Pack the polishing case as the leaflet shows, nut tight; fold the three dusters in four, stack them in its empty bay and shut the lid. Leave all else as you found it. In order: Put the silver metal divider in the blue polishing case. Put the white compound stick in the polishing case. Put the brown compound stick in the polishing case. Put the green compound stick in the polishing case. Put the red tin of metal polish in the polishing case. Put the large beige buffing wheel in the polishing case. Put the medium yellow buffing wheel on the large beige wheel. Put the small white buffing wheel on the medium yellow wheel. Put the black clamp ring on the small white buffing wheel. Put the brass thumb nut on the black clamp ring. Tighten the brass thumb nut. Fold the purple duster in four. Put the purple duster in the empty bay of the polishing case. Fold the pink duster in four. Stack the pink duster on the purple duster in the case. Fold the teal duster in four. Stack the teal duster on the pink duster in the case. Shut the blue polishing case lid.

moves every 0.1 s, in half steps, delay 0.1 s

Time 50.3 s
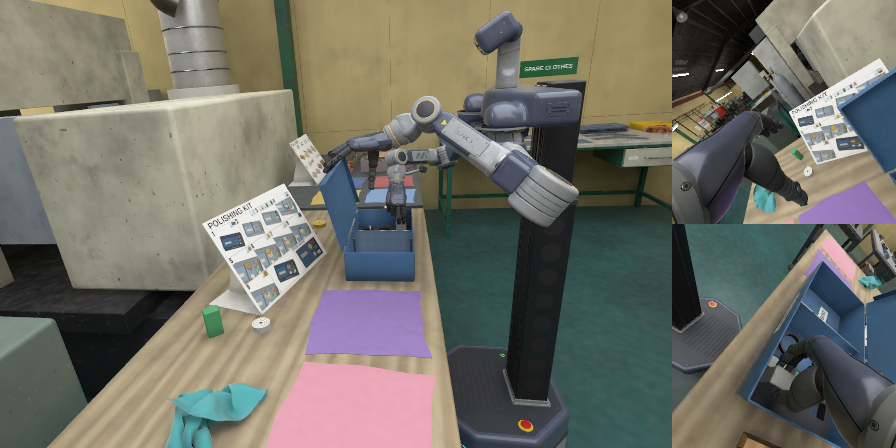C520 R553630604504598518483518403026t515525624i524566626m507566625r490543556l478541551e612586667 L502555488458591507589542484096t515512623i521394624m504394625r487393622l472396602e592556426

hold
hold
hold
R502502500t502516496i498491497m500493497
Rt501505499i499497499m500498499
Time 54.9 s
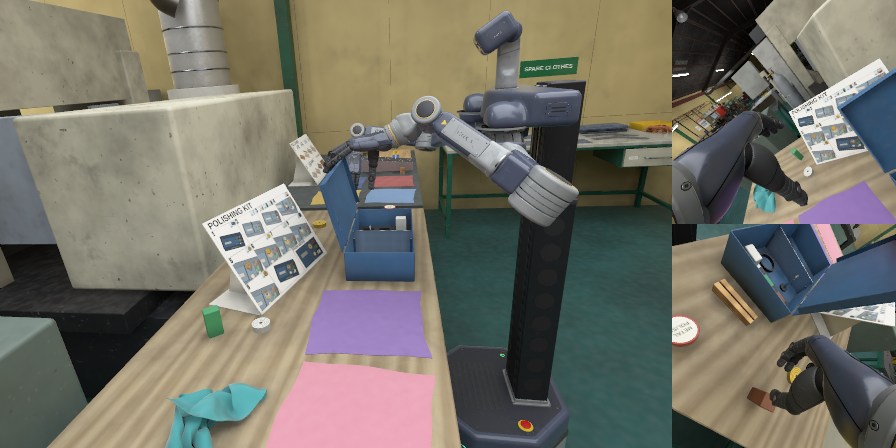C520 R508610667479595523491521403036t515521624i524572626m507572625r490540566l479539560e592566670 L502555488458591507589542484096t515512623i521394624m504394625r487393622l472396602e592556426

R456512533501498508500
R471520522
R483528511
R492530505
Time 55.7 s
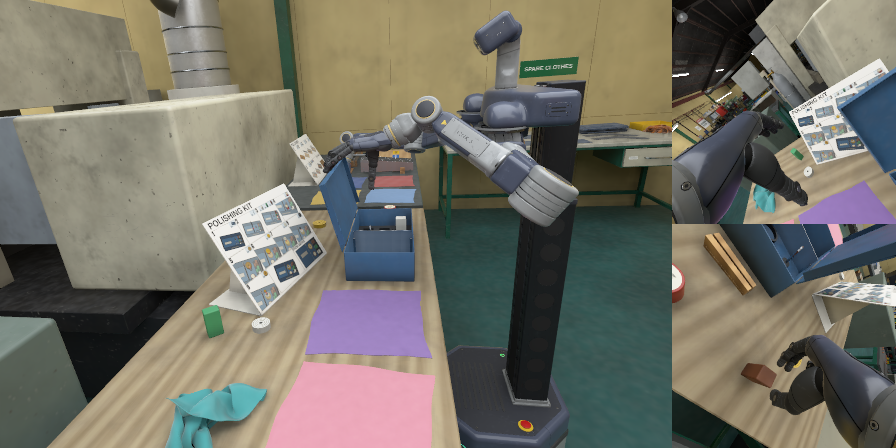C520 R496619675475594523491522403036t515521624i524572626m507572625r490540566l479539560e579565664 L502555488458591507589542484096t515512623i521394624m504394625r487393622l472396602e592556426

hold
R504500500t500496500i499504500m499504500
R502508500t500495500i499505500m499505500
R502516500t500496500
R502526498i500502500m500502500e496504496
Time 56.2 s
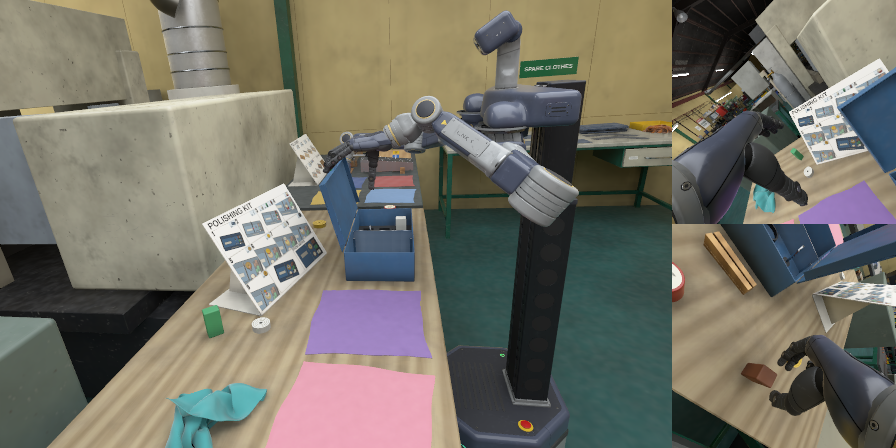C520 R496620675475594524491522403042t515518624i524575626m506575625r490540566l479539560e579566663 L502555488458591507589542484096t515512623i521394624m504394625r487393622l472396602e592556426

R502532498500500502500
R502534500
R502534500
R502528500
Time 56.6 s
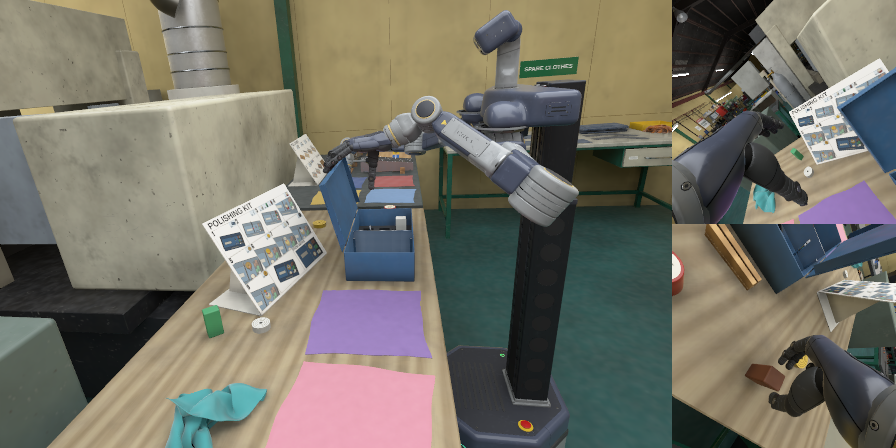C520 R496626675474594523491522403046t515517624i523577626m506577625r490540566l479539560e579568663 L502555488458591507589542484096t515512623i521394624m504394625r487393622l472396602e592556426

R502522500
R502510500
hold
hold
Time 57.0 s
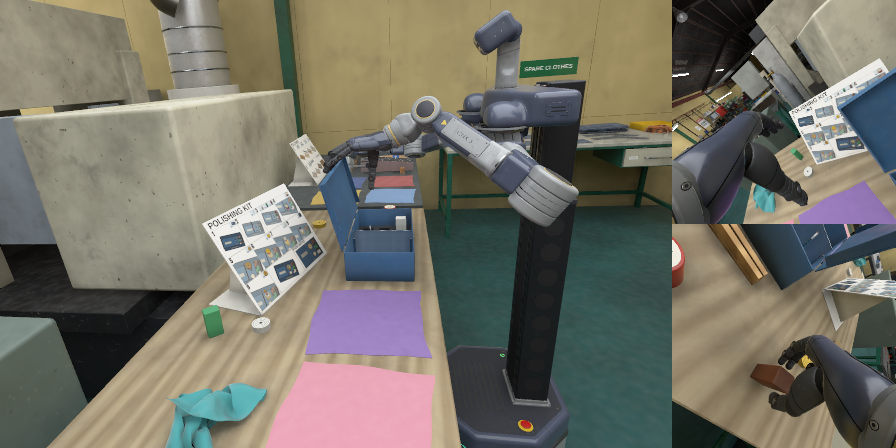C520 R496631675474594523491522403046t515517624i523577626m506577625r490540566l479539560e578570661 L502555488458591507589542484096t515512623i521394624m504394625r487393622l472396602e592556426

Rt500505500i500495500m500496500
Rm500495500
Rt500505500i500494500m500495500
Rt500504500i500494500m500495500
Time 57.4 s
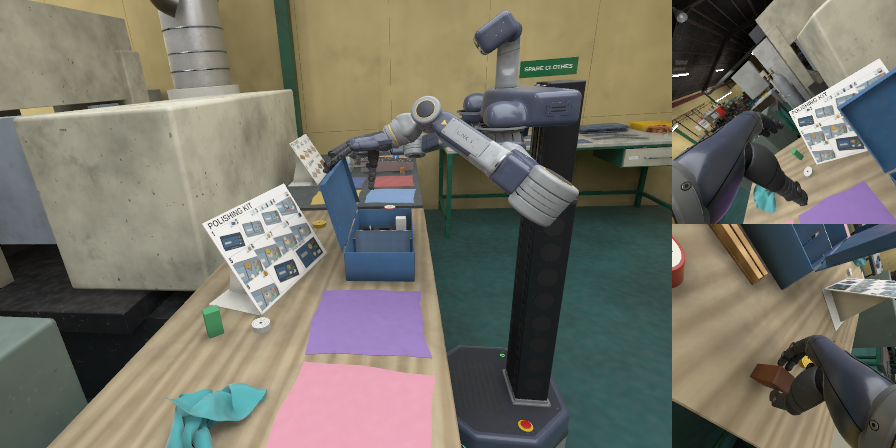C520 R496631675474594523491522403038t515521624i523573626m506573625r490540566l479539560e578570661 L502555488458591507589542484096t515512623i521394624m504394625r487393622l472396602e592556426

Rt500504500i500494500m500495500
Rt500504500i500494500m500495500
Rt500504500i500497500m500495500
Rt500499500i500499500m500495500
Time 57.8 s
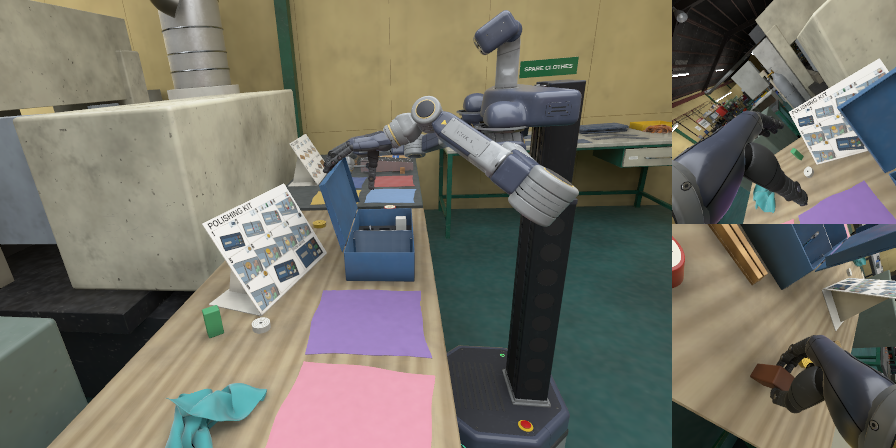C520 R496631675474594523491522403029t515524625i524567626m506568625r490540566l479539560e578570661 L502555488458591507589542484096t515512623i521394624m504394625r487393622l472396602e592556426

Rt500505499i500496499m500498499l500500499
Rt501512497i499493498m500496498r500500497l500500498
Rt501519495i499491497m500494497l500500497
Rt501519495i499491497r500500497
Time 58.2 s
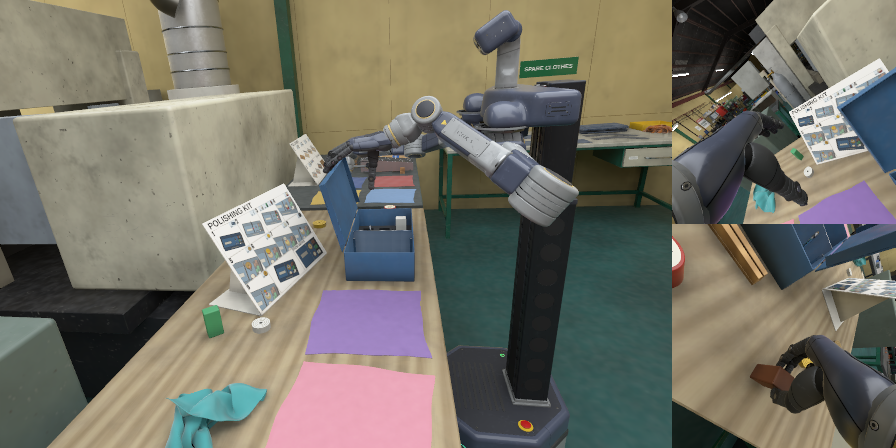C520 R496631675474594523491522403027t515524624i524566626m506567625r490540565l479539559e578570661 L502555488458591507589542484096t515512623i521394624m504394625r487393622l472396602e592556426

Ri499490497m500493497r500500497l501500497
Rr500500497
Rr500500497l501501498
Rt502517496r500500497l500500498
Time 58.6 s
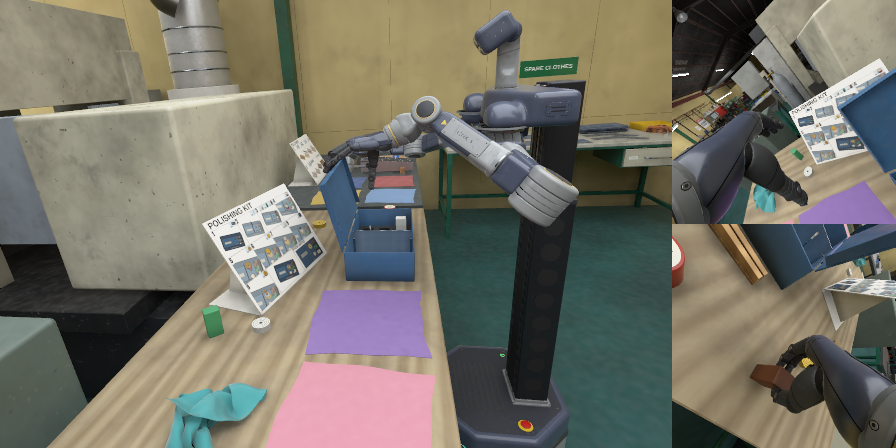C520 R496631675474594523491522403026t515525624i524566625m507567625r490540561l479540555e578570661 L502555488458591507589542484096t515512623i521394624m504394625r487393622l472396602e592556426

hold
Rr500501497l500500498
R502488498
R502474498
R502460500r499501499l500501499
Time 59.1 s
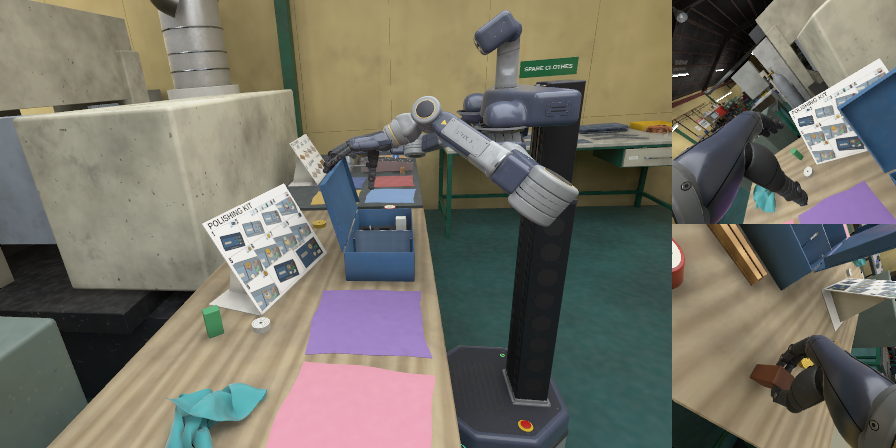C520 R496630675474594523491522403026t515525624i524566625m507567625r490541557l479540553e578570662 L502555488458591507589542484096t515512623i521394624m504394625r487393622l472396602e592556426

R504452498
R510446495
R517446489r500501499l500501499e523482519
R531452480500502500500
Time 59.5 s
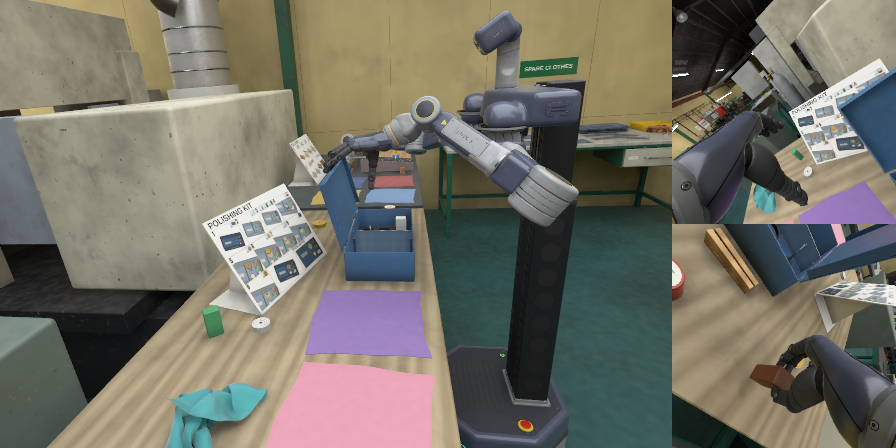C520 R497620674474594524491522403026t515525624i524566625m507567625r490542557l478541552e580567664 L502555488458591507589542484096t515512623i521394624m504394625r487393622l472396602e592556426

R546458469500504500500
R558464464500506500500
R563470460498506500500
R563474458498506500500e561510518
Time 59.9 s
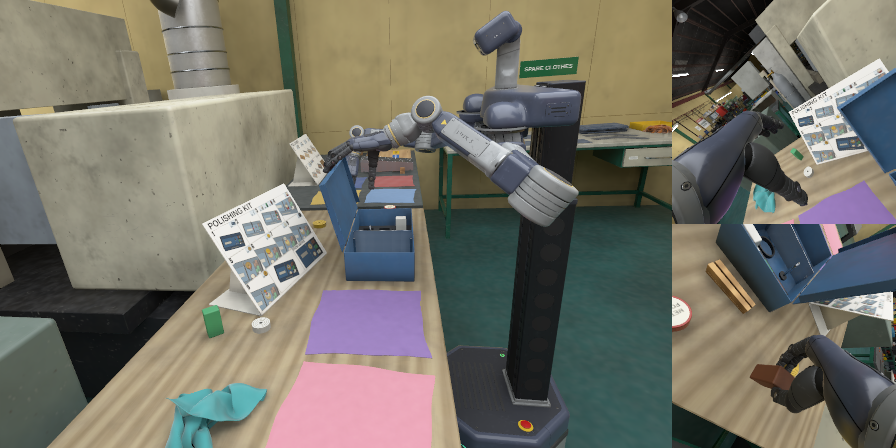C520 R507611668474593525487522403026t515525624i524566625m507567625r490542556l478542551e592567670 L502555488458591507589542484096t515512623i521394624m504394625r487393622l472396602e592557426

R561472458500506500500e559504516
R563472458500506500500e555506512
R563472458498506500500e552508507
R561472458498508498500e548502507
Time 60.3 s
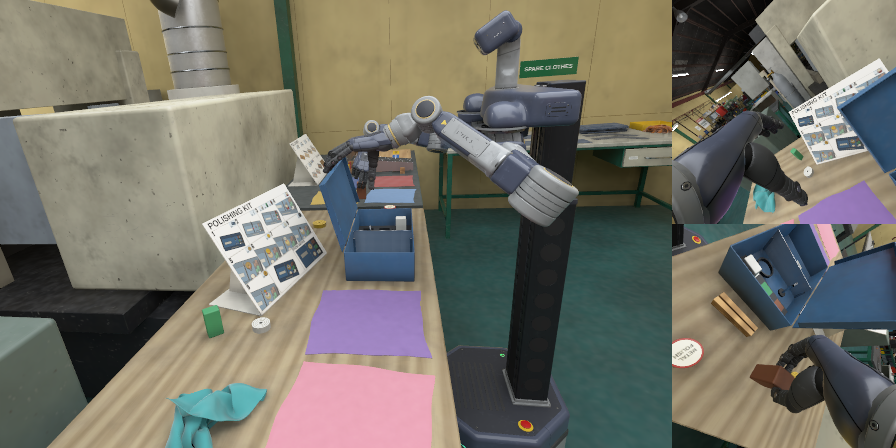C520 R520606658475593526483522404026t515525624i524566625m507567625r490542556l478542551e606569674 L502555488458591507589542484096t515512623i521394624m504394625r487393622l472396602e592556426

R557474456
R545478449500504500500
R532484442500504500500
R514492433
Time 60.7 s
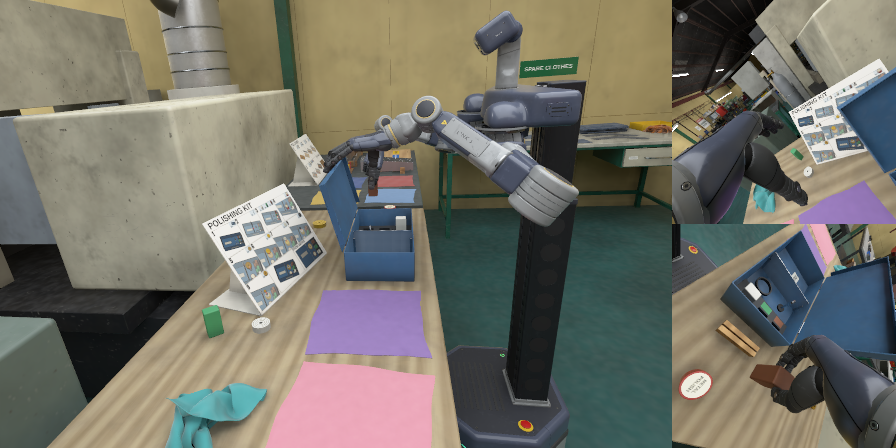C520 R531601648477593527478522405026t515525624i524566625m507567625r490542556l478542551e616570675 L502555488458591507589542484096t515512623i521394624m504394625r487393622l472396602e592556426

R501496426e478500499
R495498422498500500500e470496498
R495498422e462498496
R495498424e460498495
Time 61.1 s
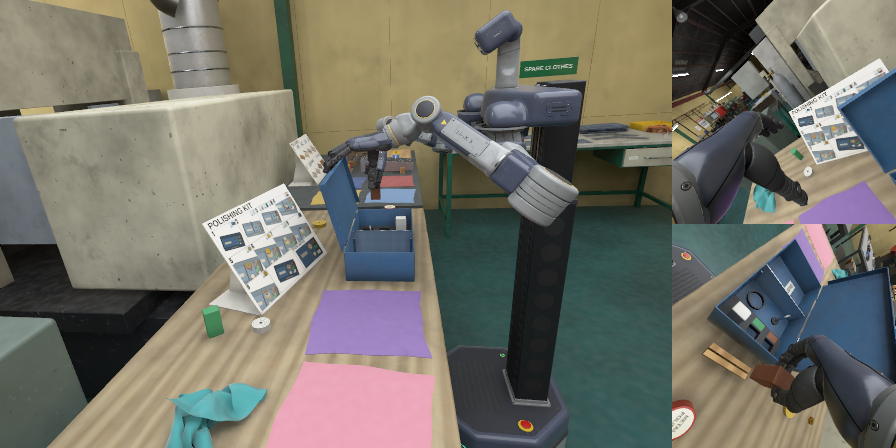C520 R531600632477594527478522405026t515525624i524566625m507567625r490542556l478542551e612570674 L502555488458591507589542484096t515512623i521394624m504394625r487393622l472396602e592556426

R491500425e452496493
R478504430e443494488
R468510438e439496484
R463520454t503517496r500501500
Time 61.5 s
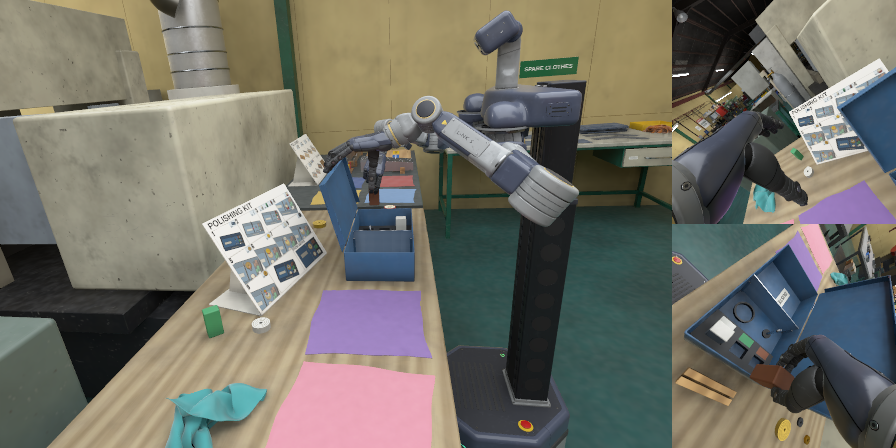C520 R528601616477594527478522405026t515525624i524566625m507567625r490542556l478542551e601569673 L502555488458591507589542484096t515512623i521394624m504394625r487393622l472396602e592556426

R468534468
R481548481
R495556492
R502552500
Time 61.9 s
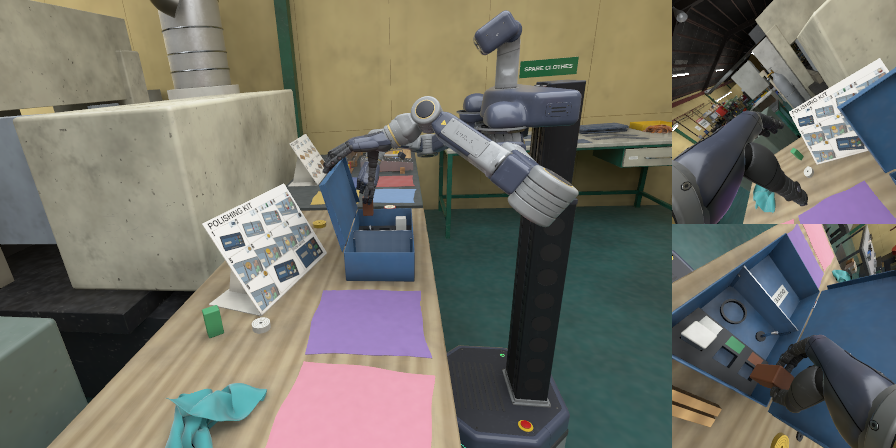C520 R521610610478594527478522405026t516525624i524566625m507567625r490543556l478542551e593572669 L502555488458591507589542484096t515512623i521394624m504394625r487393622l472396602e592556426

R502546502e512520497 L504498500
R502536500
R502526500
R502514500
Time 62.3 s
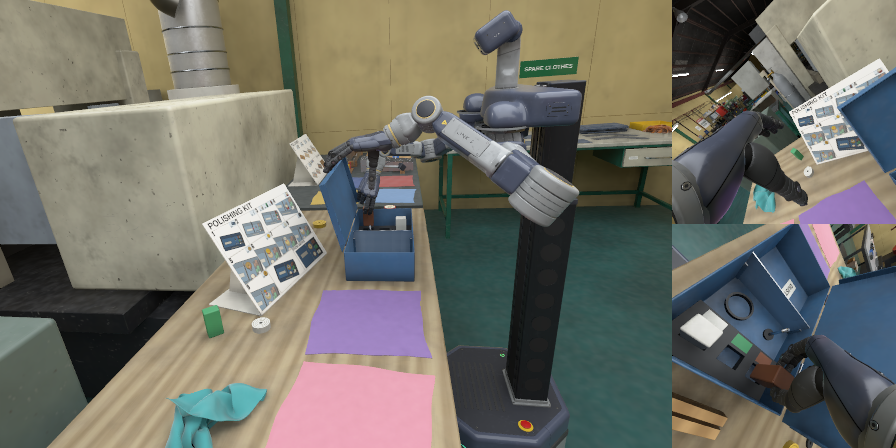C520 R521620610477594527478522405026t516525624i524566625m507567625r490543556l478542551e595577668 L502555488458591507589542484096t515512623i521394624m504394625r487393622l472396602e592556426

hold
hold
hold
R502500500
R502504500
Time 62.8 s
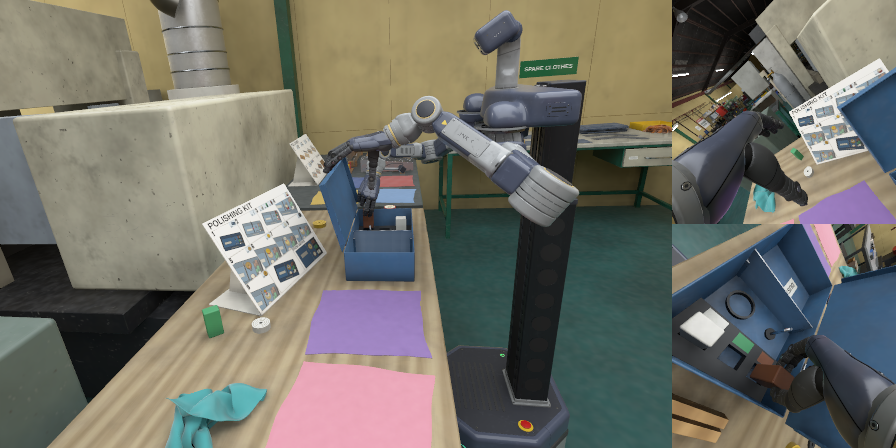C520 R521621610477594527478522405026t516525624i524566625m507567625r490543556l478542551e596578667 L502555488458591507589542484096t515512623i521394624m504394625r487393622l472396602e592556426

R502508500498502500500
R502508500
R502510500
R502514500500500502500
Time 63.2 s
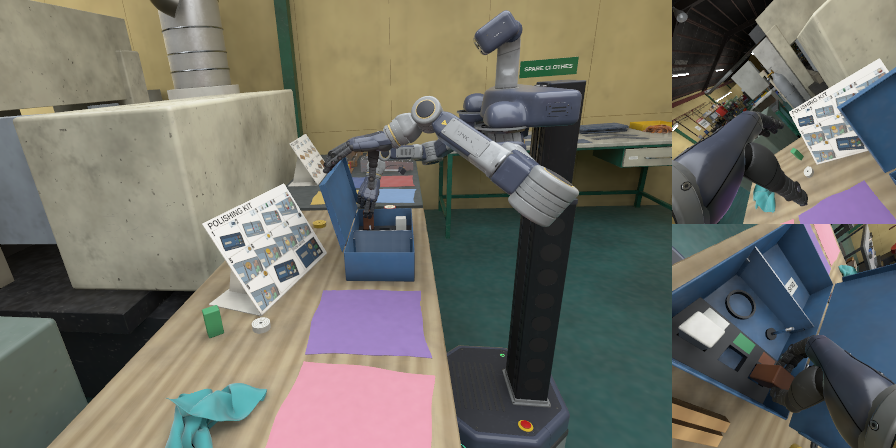C520 R521623609478594526477521405026t516525624i524566625m507567625r490543556l478542551e597580667 L502555488458591507589542484096t515512623i521394624m504394625r487393622l472396602e592556426

R502516500
R504518500
R506522500
R506524500
